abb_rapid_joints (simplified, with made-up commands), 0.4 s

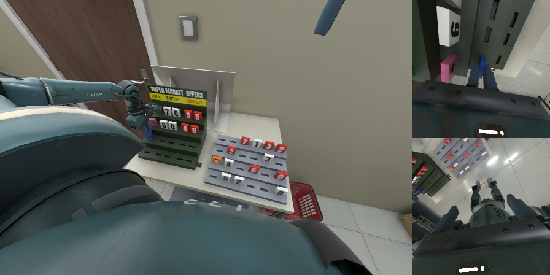R joints 154 13 -101 85 -29 100 -108, 288 -4 539, 0 0 -100, 0 -100 0, 110. L joints 66 101 -88 105 -90 68 -63, 293 537 101, 0 -1 -100, -92 -39 0, 11. Torso joints 488. Base. Head 37 47. Camera 93 47 556, 55 41 -73, 60 -80 0
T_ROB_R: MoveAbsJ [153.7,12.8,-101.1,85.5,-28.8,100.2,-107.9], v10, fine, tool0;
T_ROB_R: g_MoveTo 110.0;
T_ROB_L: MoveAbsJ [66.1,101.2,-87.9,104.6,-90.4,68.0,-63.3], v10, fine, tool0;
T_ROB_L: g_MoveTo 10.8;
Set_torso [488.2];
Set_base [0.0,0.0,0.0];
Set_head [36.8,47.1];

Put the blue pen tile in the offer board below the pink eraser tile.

T_ROB_R: MoveAbsJ [153.7,12.7,-101.1,85.3,-28.8,100.2,-108.0], v10, fine, tool0;
T_ROB_L: MoveAbsJ [65.5,100.5,-88.4,104.1,-90.8,67.0,-63.0], v20, fine, tool0;
T_ROB_L: g_MoveTo 0.0;
Set_base [0.0,-0.1,0.0];
Set_head [36.6,47.0];
